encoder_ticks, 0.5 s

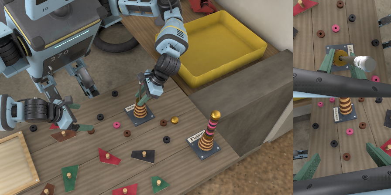R joints 134 66 -105 123 -63 45 -35, 451 -159 117, 12 70 -71, 99 -16 0, 110. L joints 137 27 -109 82 137 -71 104, 531 66 117, -26 -46 -85, -87 49 1, 35. Torso joints 356. Base. Camera 1081 -412 1033, -46 43 -78, 67 74 1
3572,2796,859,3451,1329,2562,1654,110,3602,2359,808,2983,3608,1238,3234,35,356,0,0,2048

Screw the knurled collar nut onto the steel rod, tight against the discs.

3573,2796,860,3450,1331,2563,1653,110,3538,2145,847,2673,3547,849,2663,25,355,0,0,2048
